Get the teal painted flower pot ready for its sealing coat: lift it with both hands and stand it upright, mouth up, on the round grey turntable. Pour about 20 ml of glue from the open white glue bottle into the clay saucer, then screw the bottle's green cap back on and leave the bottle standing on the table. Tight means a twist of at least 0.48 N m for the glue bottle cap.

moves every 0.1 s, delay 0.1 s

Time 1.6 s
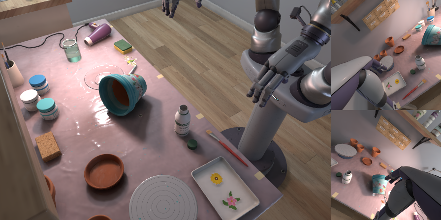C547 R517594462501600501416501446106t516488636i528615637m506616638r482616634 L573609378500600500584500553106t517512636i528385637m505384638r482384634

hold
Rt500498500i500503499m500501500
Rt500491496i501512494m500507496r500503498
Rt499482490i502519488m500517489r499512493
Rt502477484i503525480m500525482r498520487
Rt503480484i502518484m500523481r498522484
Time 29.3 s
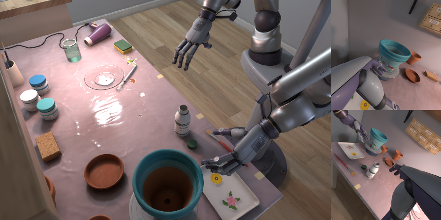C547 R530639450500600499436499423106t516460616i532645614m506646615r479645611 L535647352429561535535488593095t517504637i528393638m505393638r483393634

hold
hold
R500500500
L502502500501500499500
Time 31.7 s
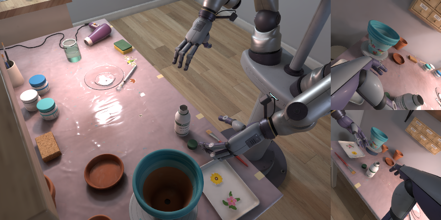C547 R530639450500600500437500423106t516460616i532645614m505646615r479645611 L538651369441549564558470576095t517504637i528393638m506393638r483393634

L496525512506508514500
L493526515505507515500
L489525517505505516500
L486524519504503517500
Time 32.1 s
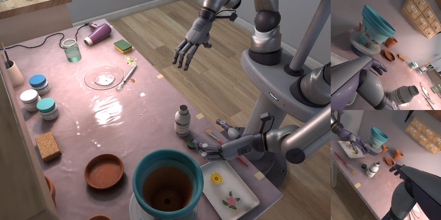C547 R530639450500600500437500423106t516460616i532645614m505646615r479645611 L536661375441531574572478566095t517504637i528393638m506393638r483393634

L485524521503501517500
L485523521503500516500
L486521519503499514500
L490515515502498510500
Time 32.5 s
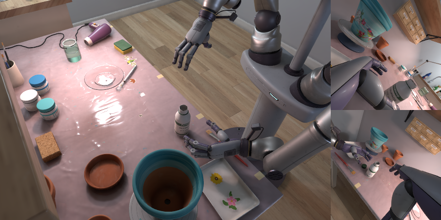C547 R530639450500600500437500423106t516460616i532645614m505646615r479645611 L529670384437512576576493564095t517504637i528393638m505393638r483393634

L494510511501498507500
L496506506500499504500
L498503503
L500501501
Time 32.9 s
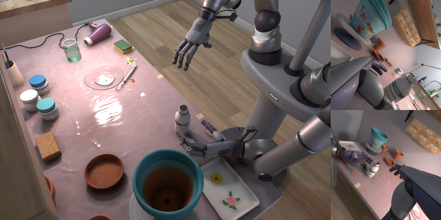C547 R530639450500600500437500423106t516460616i532645614m506646615r479645611 L526674388434506575575500566095t517504637i528393638m505393638r483393634

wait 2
Rt501500500i500499501
Rt501504505i499494508m500496504r500499501
Rt503512512i498484516m500490511r501495507
Rt501521516i497475519m500481517r502486514
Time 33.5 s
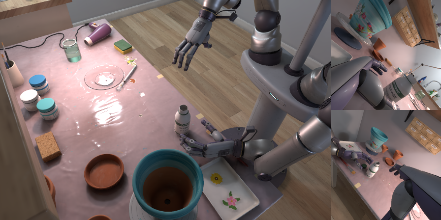C547 R530639450500600500437500423106t517460616i532643616m506645615r479645611 L526674388434506575575500566095t517504637i528393638m505393638r483393634

Rt500523515i497474516m500479517r503475519
Rt501517509i498485508m500485511r503475517
Ri499493503m500488507r502484510
Rt499504502m500492504
